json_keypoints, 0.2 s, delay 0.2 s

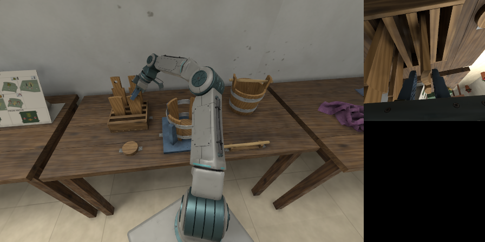R 719 -20 177, 18 62 -76, -90 41 12, 27. Base. Camera -7 108 677, 60 -36 -71, -52 -85 0
{"arm": {"points": [697.5, -94.9, 267.8, 740.1, -29.5, 173.7, 697.7, -10.4, 179.5]}, "base": [0.0, 0.0, 0.000]}

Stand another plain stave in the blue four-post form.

{"arm": {"points": [698.3, -95.4, 267.4, 735.3, -27.3, 174.1, 702.9, -12.7, 178.8]}}
